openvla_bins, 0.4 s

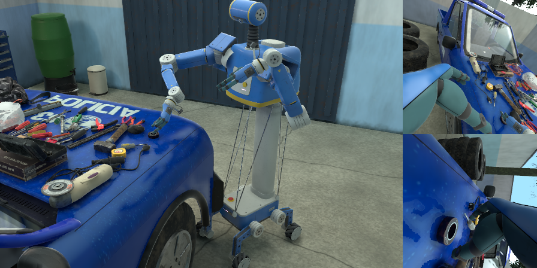R -248 -30 1986, -73 67 16, 16 40 -90, 52, tips 15 1 125, 15 92 126, 6 44 74. L 105 -230 1648, -70 23 68, 48 -56 68, 96, tips 15 12 123, 21 -106 124, 4 -106 125. Base. Camera 924, -1 -89 -45

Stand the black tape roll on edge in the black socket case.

126 148 143 128 128 128 138 128 128 128 128 128 128 128 128 128 128 128 128 128 128 128 255 128 128 128 128 128 128 128 128 128 128 128 128
